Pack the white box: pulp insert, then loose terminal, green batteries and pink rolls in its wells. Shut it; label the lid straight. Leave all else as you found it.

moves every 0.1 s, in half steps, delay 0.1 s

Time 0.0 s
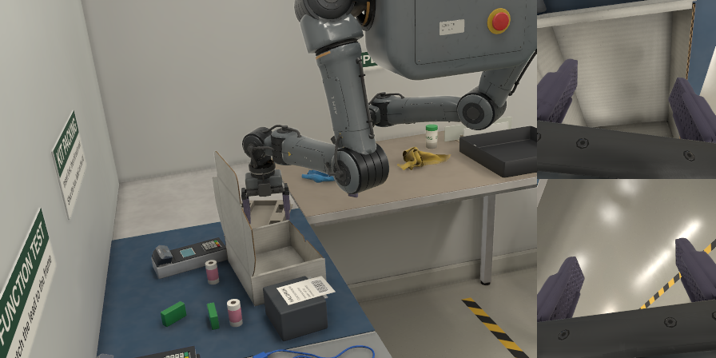C522 R551671643496600499554503584094e623604602 L483669603501600502600499503094e536609531

hold
L500500500500516500500
L500500500500540500500
L500500500501566502500
L500500500501586502500
L500500500500594503500
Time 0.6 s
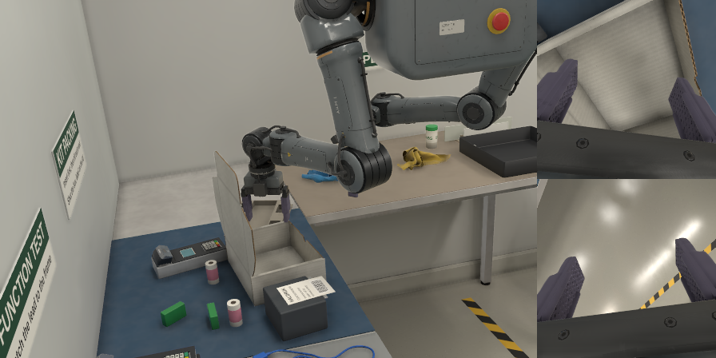C522 R551671643496600499554503584094e623604602 L483669603501600503594500465094e537609532

L500500500500598503500
L500500500501598502500
L500500500501598502500
L500500500501598502500
L500500500501596502500
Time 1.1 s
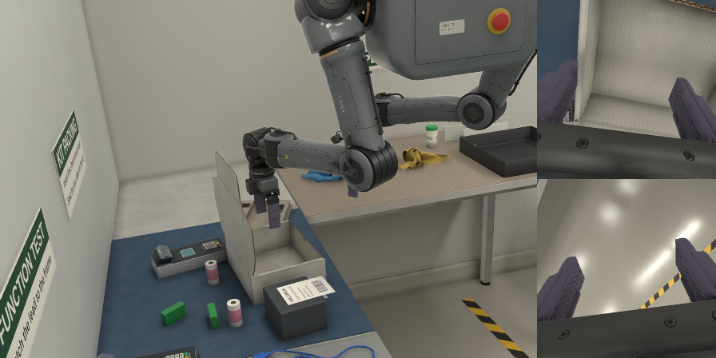C522 R551671643496600499554503584094e623604602 L483669603501600502526502403094e541609533

L500500500500598503500
L500500500500598503500e499500498
L500500500501586502500
L502500499501570502500e500500497
L500500500501546502500
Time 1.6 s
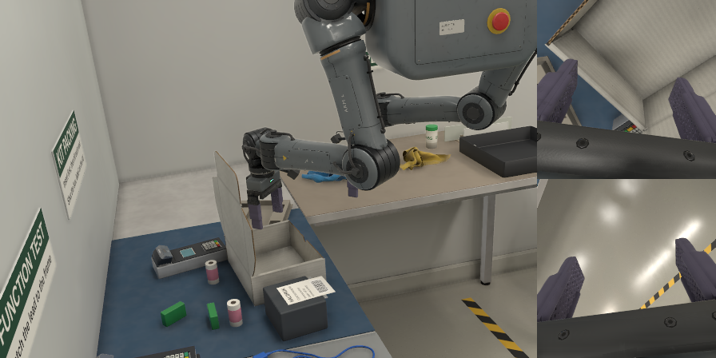C522 R551671643496600499554503584094e623604602 L483669603501600503442503419094e542609535

hold
hold
hold
hold
L500500500498502501500
L495496507500506503500
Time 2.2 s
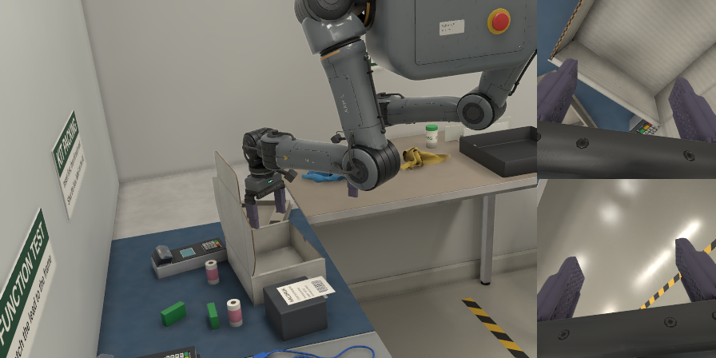C522 R551671643496600499554503584094e623604602 L483669603500600503431502428094e542609534

L487490519502512506500
L481482533504520510500
L475474544505530514500
L473468554507538517500
L472462562507544520500
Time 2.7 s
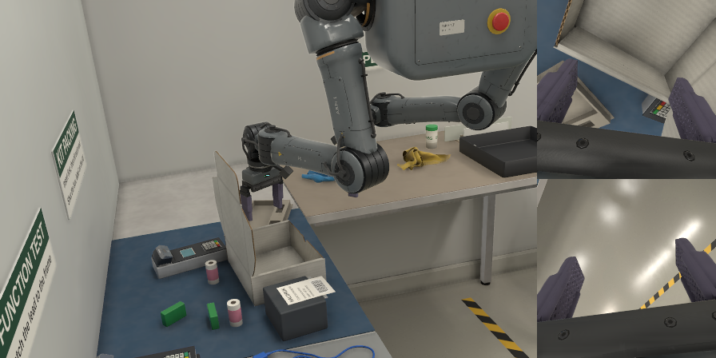C522 R551671643496600499554503584094e623604602 L479665610493600505420498440094e535610533

L474458568506550524500
L479454570504556529500
L484454567501560528500
L492456563500564530500
L499460559497568532500
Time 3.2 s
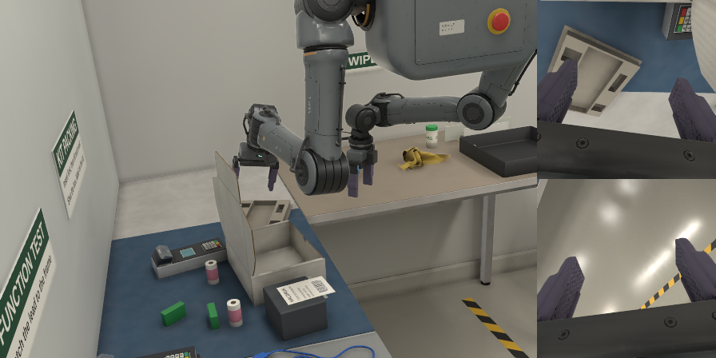C522 R551671643496600499554503584094e623604602 L472653628475595517404477486094e514610534

L503466548492570534500
L506474537488568532500
L510482526485566532500
L508490515482564531500
L504498502481560530500
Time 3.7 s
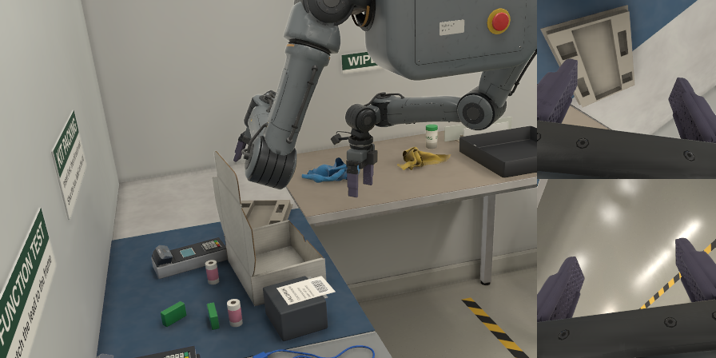C522 R551671643496600499554503584094e623604602 L474644641461587531432450553094e482600536

L502504493480556528500
L497508484477552525500
L494510478477546523500
L490512474477538520500
L487510474480532517500
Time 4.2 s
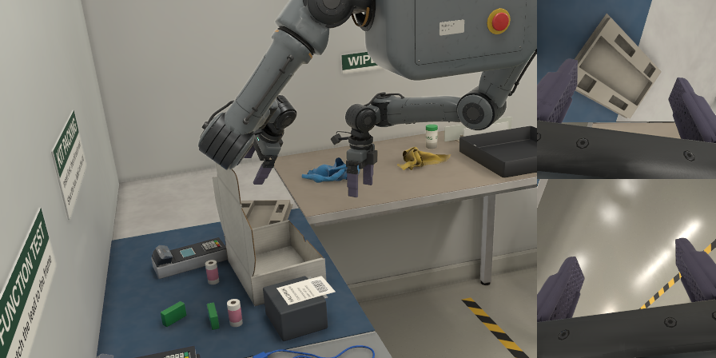C522 R551671643496600499554503584094e623604602 L473646637455583535481454587094e465587537

L489510478485526513500
L488506481488518511500
L491504487492512507500
L498504494495506504500
L499500498
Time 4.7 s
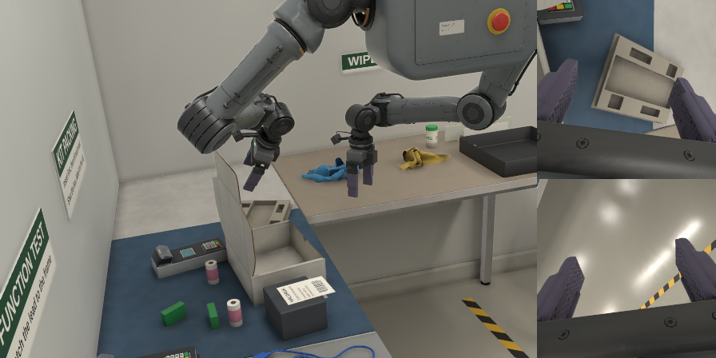C522 R551671643496600499554503584094e623604602 L470648632453582534503464593094e458580538

hold
hold
hold
hold
L504500505500502500500
L506498513500506500500
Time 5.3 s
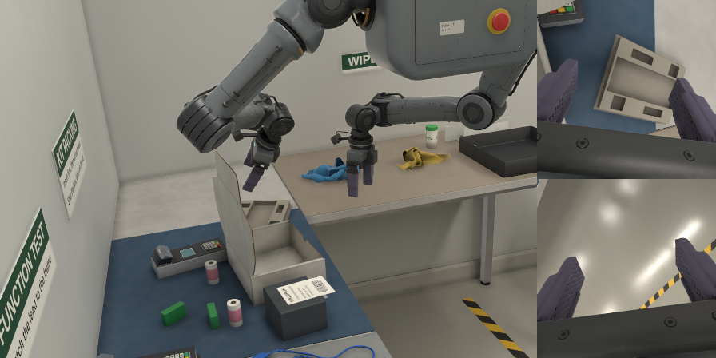C522 R551671643496600499554503584094e623604602 L470648632453582533503464593094e459580538

L509494522500512500500
L512492529500518500500
L516490536498524501500e488488529
L519488542497528503500e486486536
L518486545497532503500e483480539
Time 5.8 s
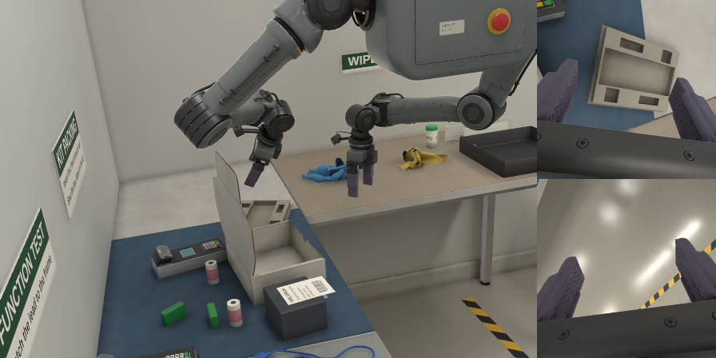C522 R551671643496600499554503584094e623604602 L473646638458582539516465592094e457579543

L518484545495534504500e482478540
L516482545495536507500e482472543
L510480545495538507500e479464543
L503480540494538508500e479460540
L498480534491536511500e478458538
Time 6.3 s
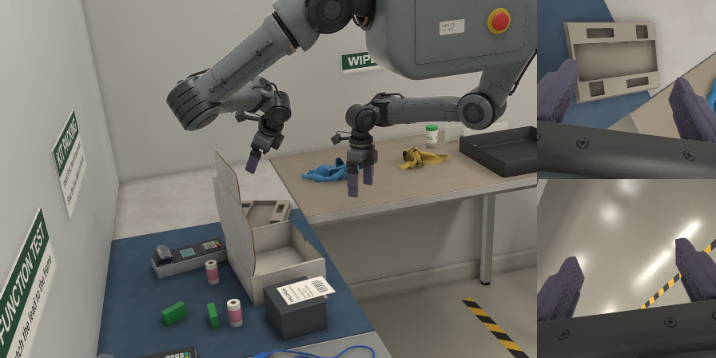C522 R551671643496600499554503584094e623604602 L477642651468582548548470583094e452572554

L493478528491536511500e481456533
L486478523491534511500e481452527
L478480517489530512500e483454523
L475478514489526512500e485458519
L473480508489524509500e486458512
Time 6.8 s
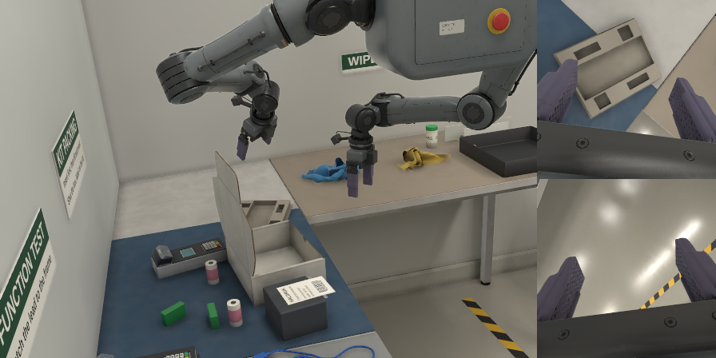C522 R551671643496600499554503584094e623604602 L474636658475583550575484564094e446559563

L470482502491522508500e488456508
L470482500491518508500e488462505
L473484500491514508500e490470504
L476486500491512505500e493478501
L479490497494510502500e495480497
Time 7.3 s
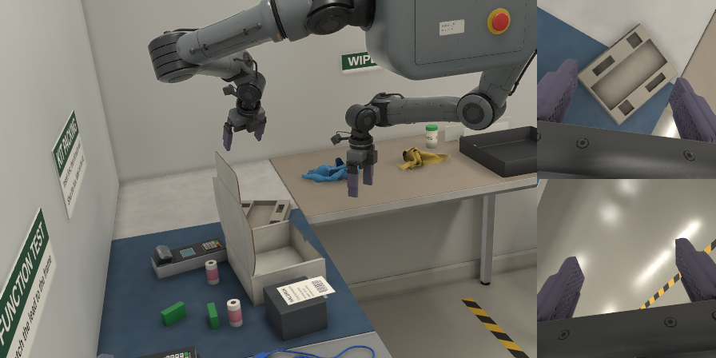C522 R551671643496600499554503584094e623604602 L466630659478586547588497548094e443547565

L483494496495506504500e496482501
L490494498497504503500
hold
hold
L500500500
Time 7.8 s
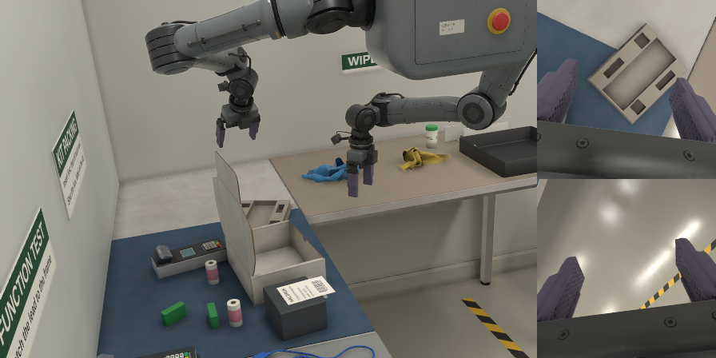C522 R551671643496600499554503584094e623604602 L463629659478587545590500544094e442545565

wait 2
R501500502
R504496510503500500500
R507490526508502501500
R511482543514504504500
R516476558518506505500
R521468567521506506500e544490541
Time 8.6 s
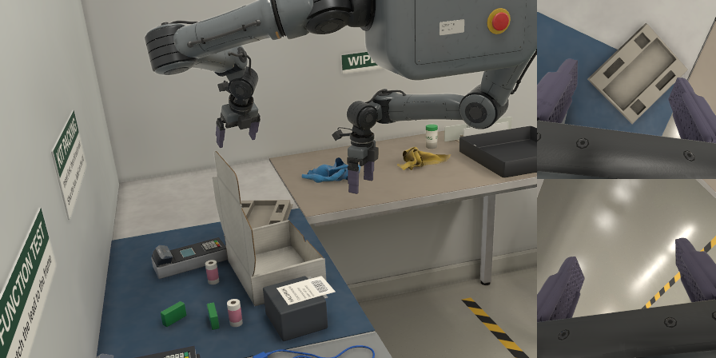C522 R552668648495600505555499583094e626604605 L463629659478587545590500544094e442545565

R524458572525506507500e552484550
R525450577528504510500e563482554
R529446573526502512500e570476555
R533442564526502512500e576468556
R538438555525500513500e584458556
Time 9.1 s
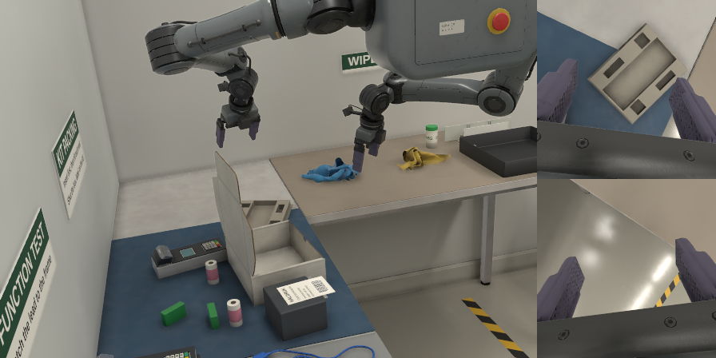C522 R559656668487595529560484578094e641599618 L463629659478587545590500544094e442545565

R541442541520496514500e589450552
R544446525518496514500e590444548
R549452510512496514500e591438540
R556458494505494512500e592432531
R561464481501494510500e589428523
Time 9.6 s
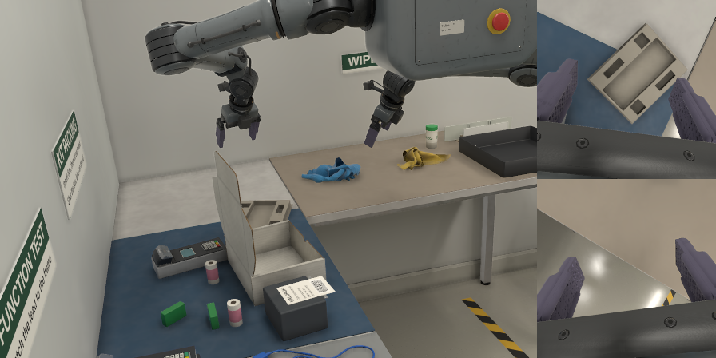C522 R571640678475585546561477576094e666585632 L463629659478587545590500544094e442545565

R563472471498496510500e586430512
R562478461494498508500e579434505
R561482454489498509500e571434496
R557484453488500508500e566438490
R554486452487502506500e556446485
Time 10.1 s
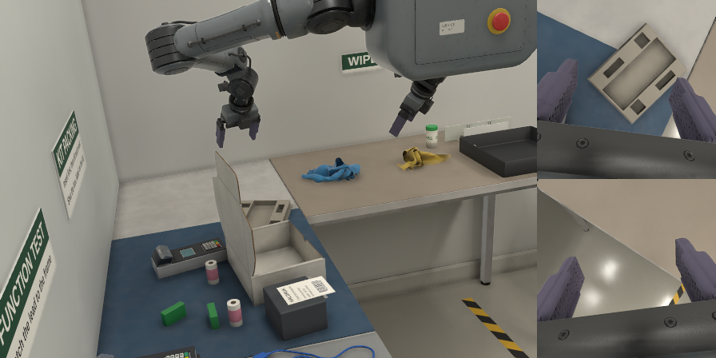C522 R588633669465584542560486579094e689566635 L463629659478587545590500544094e442545565

R547486453487502506500e548454482
R538488458488502505500e539462484
R529492464490502504500e528470486
R520494474491502502500e520478490
R512496484e510488494
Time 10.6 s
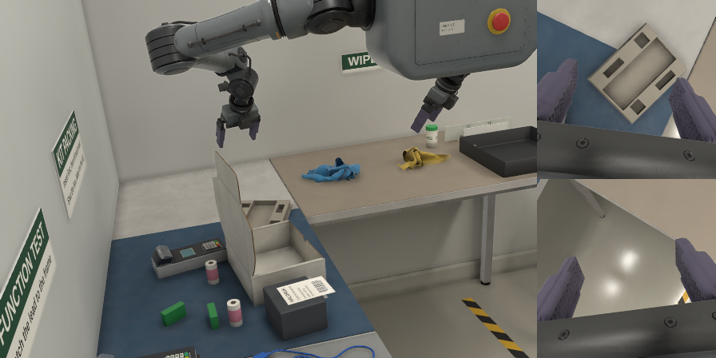C522 R601629657462586533562498578094e702554630 L463629659478587545590500544094e442545565

R505500493498500501500
hold
hold
hold
hold
L525478504502510499500
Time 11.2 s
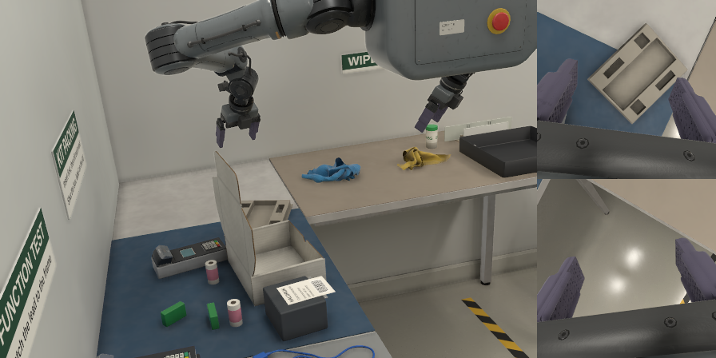C522 R602629655461586532563500578094e704552629 L463629659478587545590500544094e442545565

L552456510503522497500
L566440514503530497500
L574434515503534497500
L578430516503534497500
L580430515502534499500
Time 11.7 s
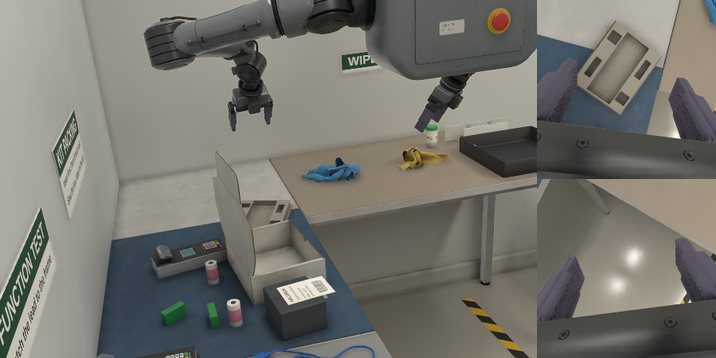C522 R602629655461586532563500578094e704552629 L477616662490586551597497524094e442542566

L580430515502534499500
L578430516502534499500
L578430516502534499500
L577430515502534499500
L579432513501534502500e519478555
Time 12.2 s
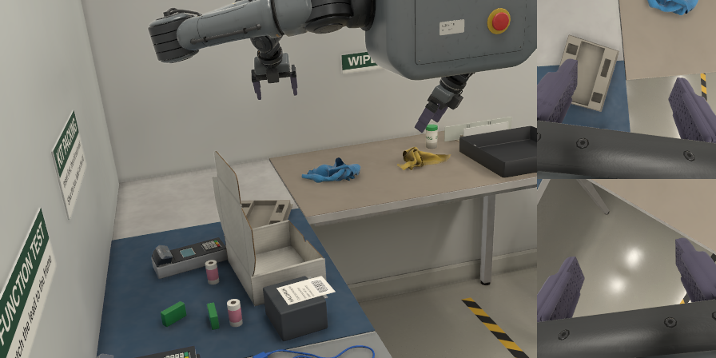C522 R602629655461586532563500578094e704552629 L501595666510585552599496488094e445539578

L579432513500534503500e523464562
L579432513498532504500e526446565
L574434512497530505500e526432563
R500498500 L565442510497526505500e528428550
L552454508497520503500e522440534
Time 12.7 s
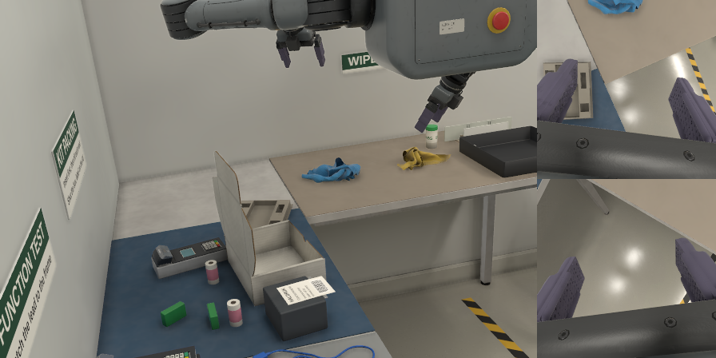C522 R602629655461586532563500578094e704552629 L520577670521586547592499460094e450528592

L528474505498512501500e512466516
hold
L502502499
hold
hold
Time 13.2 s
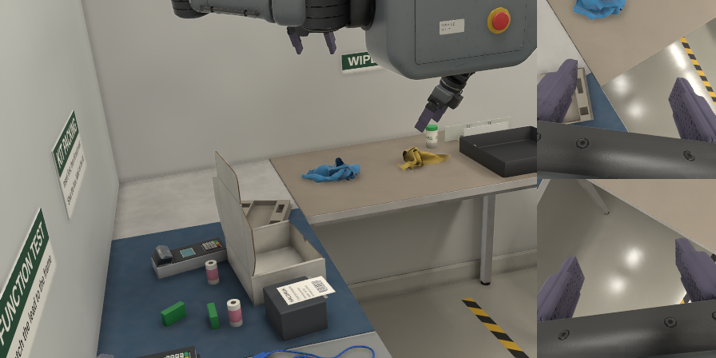C522 R602629655461586532563500578094e704552629 L527571671524587544587500451094e453519596

B501500504
B502499510
B503498518
B504497526
B506497533
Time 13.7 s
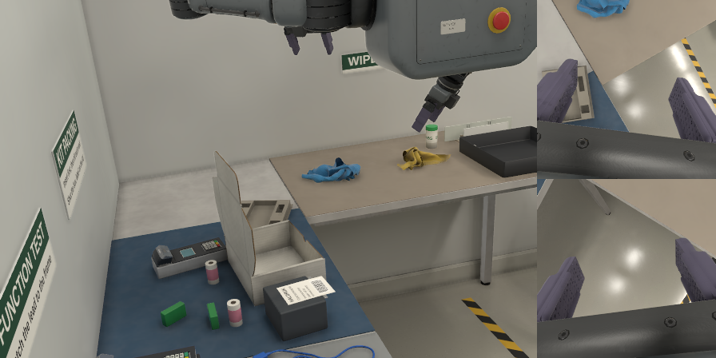C522 R599629656460586530560500580094e702552633 L524571670523586545589500454094e452519593

B508496539
B509495545
B509495551
B510495557
B511494562
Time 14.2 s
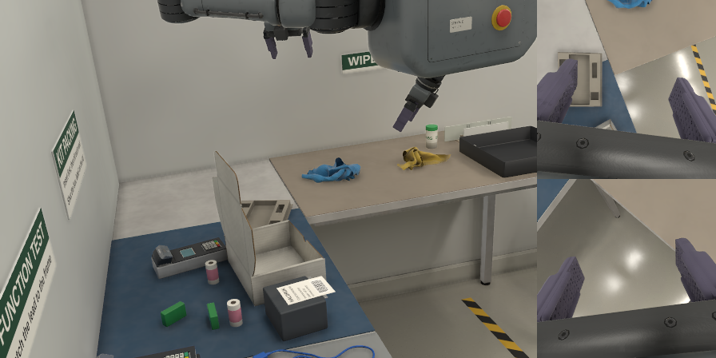C522 R584629661456586524547500588094e689552656 L508571663515586548595500469094e448520576

B513494567
B514494571
B514493574
B514493577
B514493579
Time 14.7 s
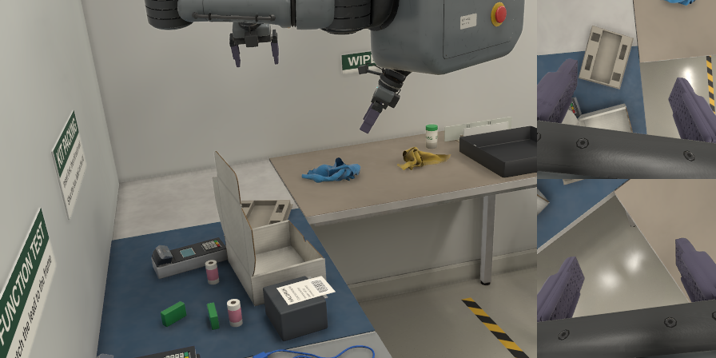C522 R556629665451586511522500598094e659552687 L482571646502586550600500495094e449520546

B515493580
B515493581
B515492581
B515492581
B515493579
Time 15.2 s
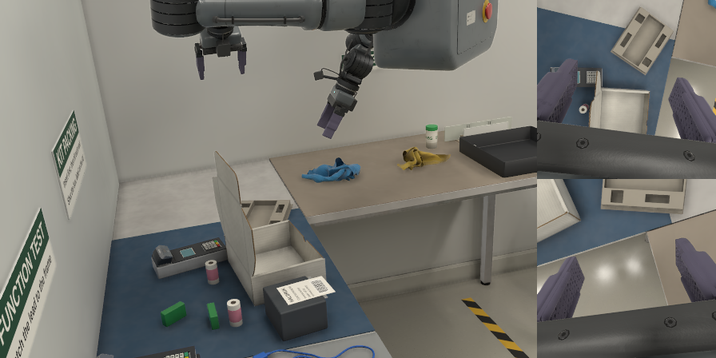C522 R525629659450586495491500600094e616552712 L460571618487586549597500526094e459520513

B515493577
B514493575
B513494572
B512494568
B512494563
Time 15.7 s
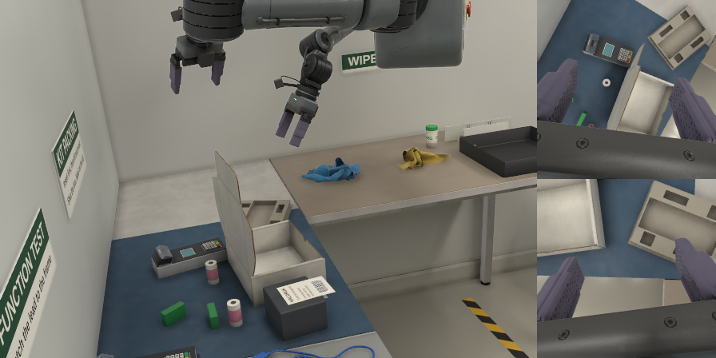C522 R498629645454586481462500592094e569552722 L448571587473586542585500553094e477520486

B511494558
B510495552
B508496547
B507496541
B506497534
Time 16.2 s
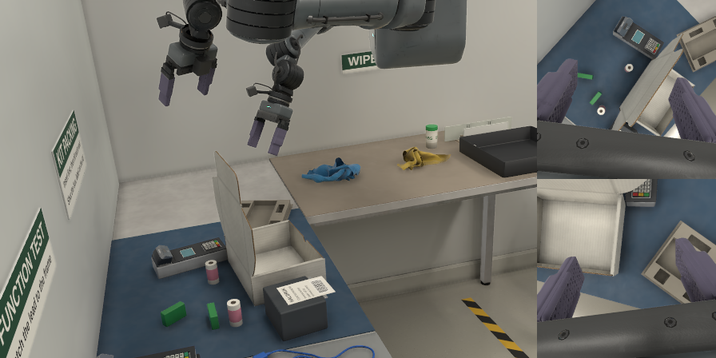C522 R481629629459586471443500582094e534552720 L445571562464586536571500570094e496520470

B505497527
B504498519
B502499512
hold
hold
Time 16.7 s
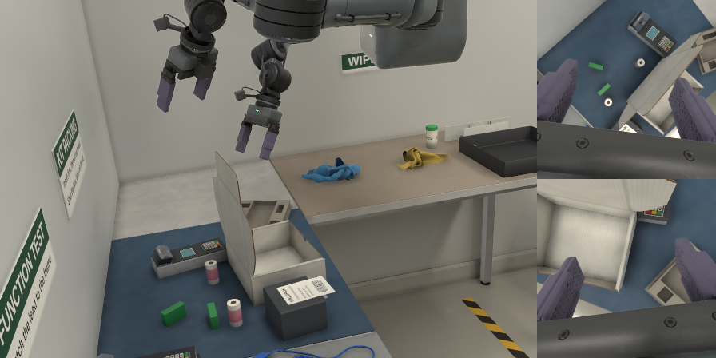C522 R475629622462586467435500576094e518552717 L445571551461586532564500577094e505520464

hold
hold
hold
R500502500 L500502500
R500512500e500512500 L500512500e500512500
R500526500e500526500 L500526500e500526500
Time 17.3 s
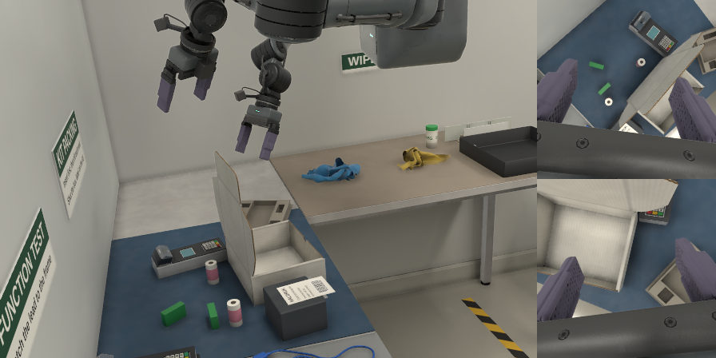C522 R475629622462586467435500576094e519552717 L446571551461586532564500577094e505520465

R502538499e500538500 L502538499e500538500
R500546500e502542499 L500546500e500542500
R500546500e503542500 L500546500e500542500
R500540500e500538500 L500540500e500538500
R500538500e500538500 L500538500e500538500
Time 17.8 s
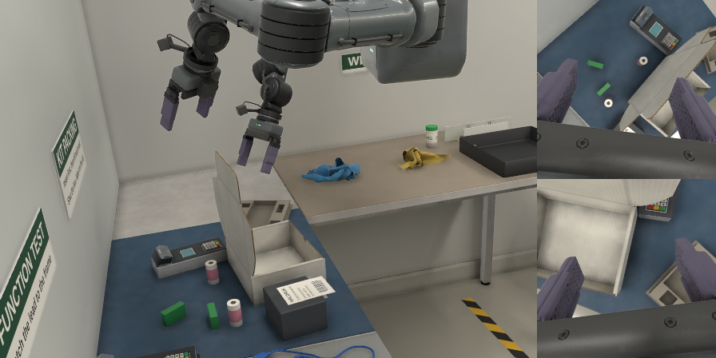C522 R475641622462586467435500576094e519564717 L446583551461587532564500577094e505532464

R500538500e500538500 L500538500e500538500
R500538500e500538500 L500538500e500538500
R498534501e500536500 L500534500e500536500
R500534500e500536500 L500534500e500536500
R500538500e500538500 L500538500e500538500
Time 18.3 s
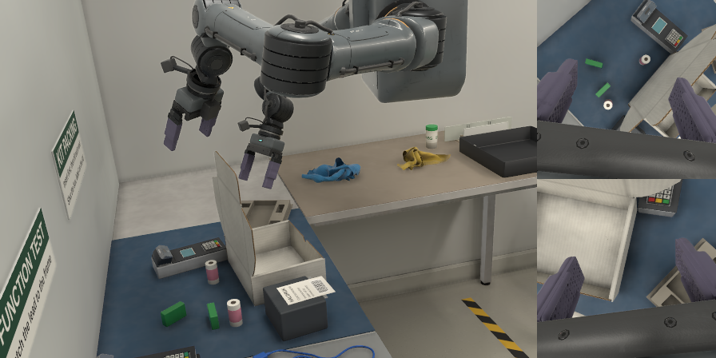C522 R475651622462586467435500576094e519574717 L446594551461586532564500577094e505542464

R500540500e500538500 L500540500e500540500
R500536500e500536500 L500536500e500536500
R500534500e500536500 L500532500e500534500
R500528500e498534501 L500528500e500532500
R500518500e498524501 L500518500e500524500
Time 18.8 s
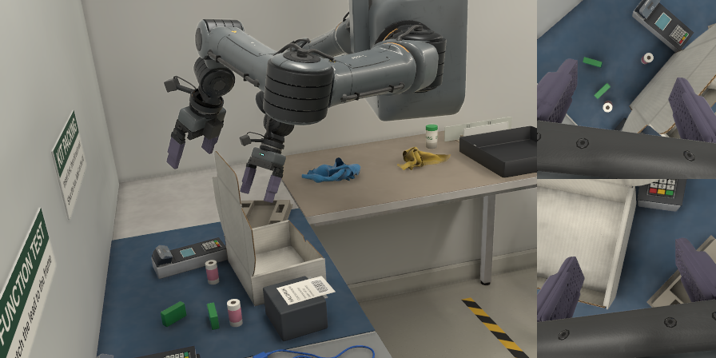C522 R475661622462586467435500576094e519583717 L446603551461586532564500577094e505551464

Re498510501
hold
hold
hold
R507508526502490499500
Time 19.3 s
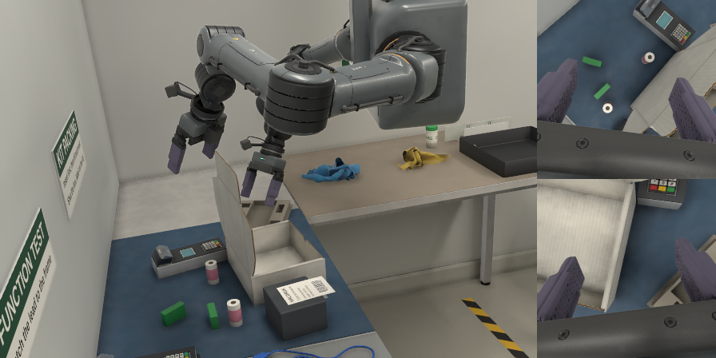C522 R475663622462586467435500576094e519586717 L446605551461586532564500577094e505554465

R511514555505480496461
R516520579506474495500
R520522586506470495460
R520524589506468495500
R518524590506468495460
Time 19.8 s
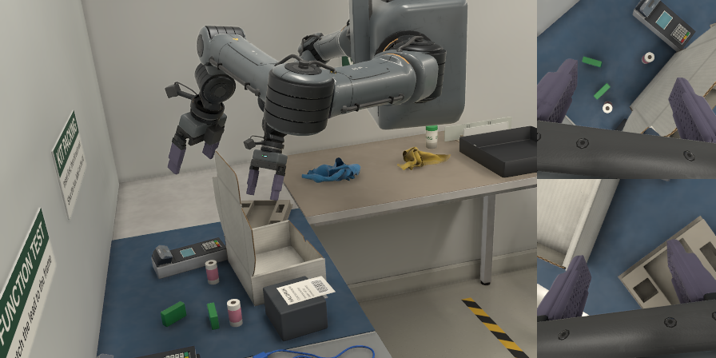C522 R479667640473589464420500560071e531580725 L446605551461586532564500577094e505554465

R518524593509468495460
R520524592509466495470
R518524590507466496500
R518524590509468498500
R515520577509474498500
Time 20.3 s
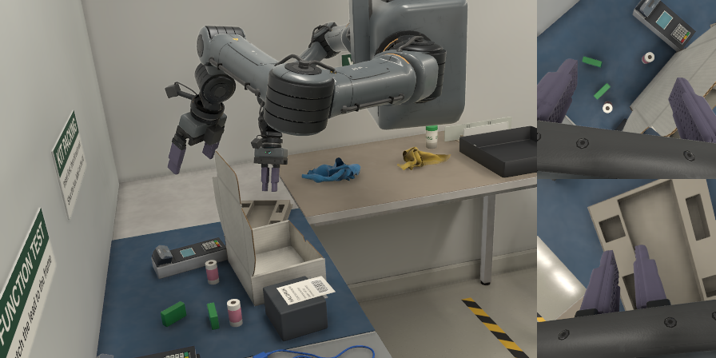C522 R484674665488593464405500531020e542573730 L446605551461586532564500577094e505554465

R512516559506480498500
R507508532502488499500
hold
hold
hold
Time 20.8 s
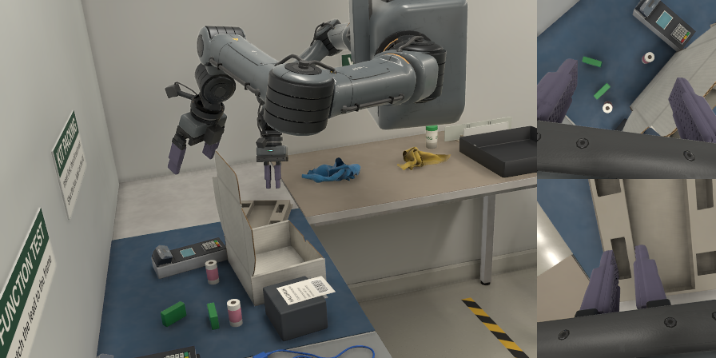C522 R486676676494594466402500519020e545572731 L446605551461586532564500577094e505554465

hold
R500522500
R499546498
R500556497
R499556498
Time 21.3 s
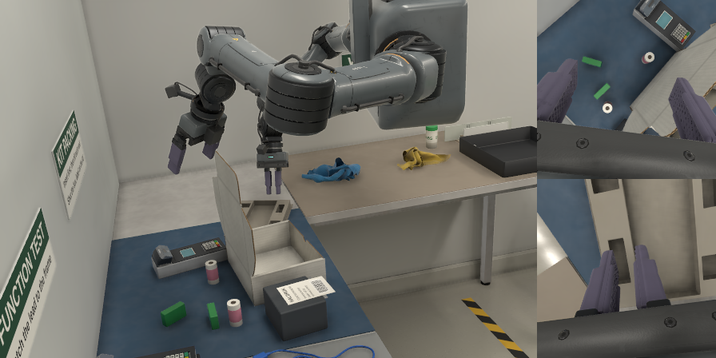C522 R486683676494594466402500519020e543574731 L446605551461586532564500577094e505554465

R500552500
R500546500e479516492
R500540500
R497530500501500502500
R501518502
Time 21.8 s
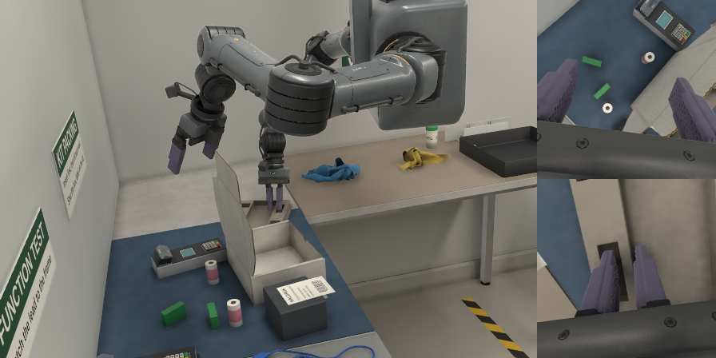C522 R486696676494594466402500519020e538580728 L446605551461586532564500577094e505554465

hold
R500500500
R499500498500500500495
hold
R500500500
hold
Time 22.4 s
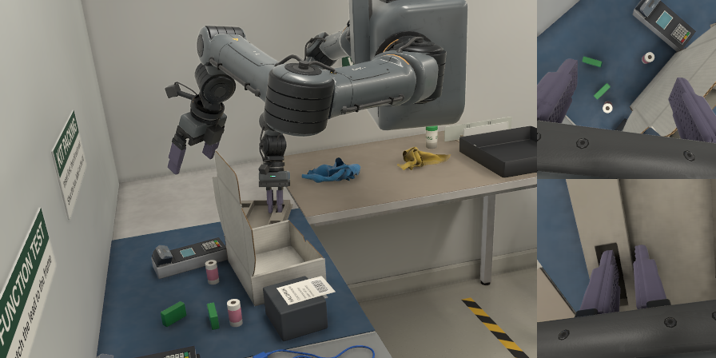C522 R486698675493594466402500519020e537581728 L446605551461586532564500577094e505554465

R500500500500500500496
R500500500
R500500500500500500497
hold
hold
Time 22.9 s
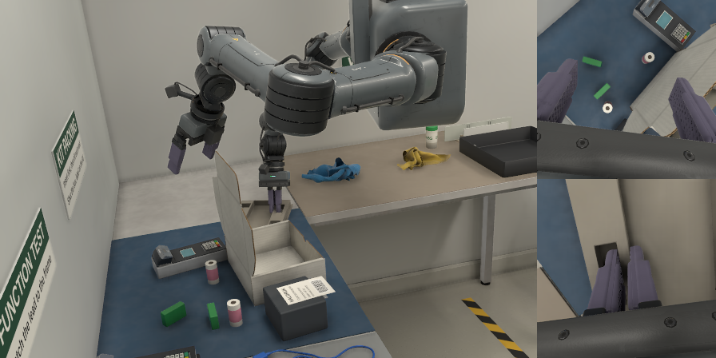C522 R486698676493594466402500519010e537581728 L446605551461586532564500577094e505554465

hold
R500480500
R502456499
R502438490
R503430476500498500500
R505426458500494500500
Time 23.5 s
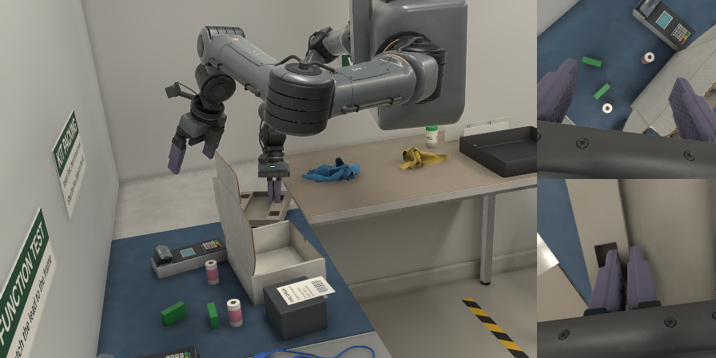C522 R486685673493594467402500518010e541575730 L446605551461586532564500577094e505554465

R509426441500490500500
R514438429500482500500
R516454419499476498500
R516472409499472498500
R515486402500470500500
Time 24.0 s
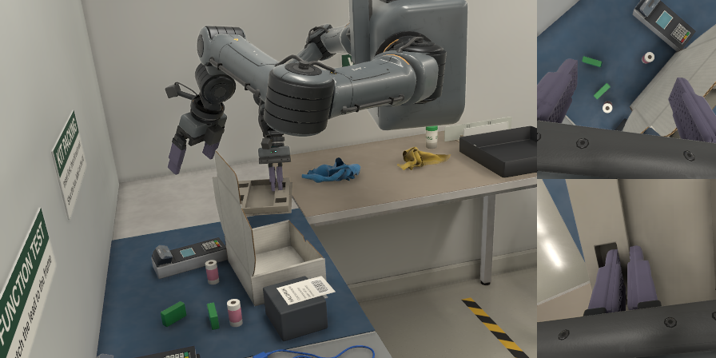C522 R490670655499594466400500503010e538574729 L446605551461586532564500577094e505554465

R512496402500474500500e422526460
R510502403499480498500
R508504403500482500500
R509504401500484500500
R506504401499486498500
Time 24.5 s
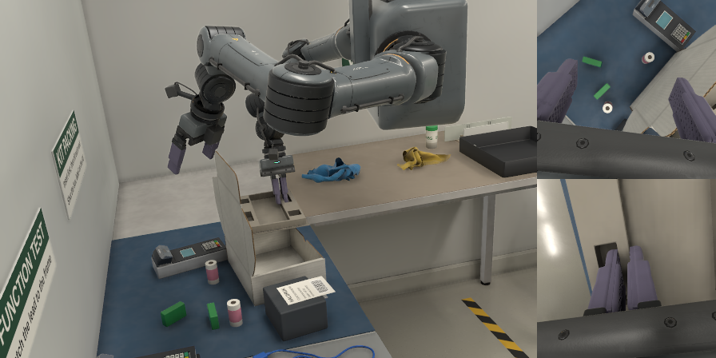C522 R493670625507594467402500480010e513584714 L446605551461587532564500577094e505554465

R505506403500486500500
R508506403498488501500
R506506407498490501500
R502510429500492500500
R494514454500494500500
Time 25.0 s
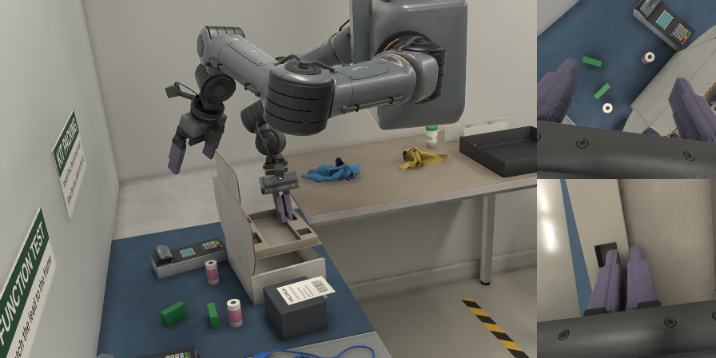C522 R495672600511594468405500469010e497592694 L446605551461587532564500577094e505554465

R494510478
hold
hold
hold
hold
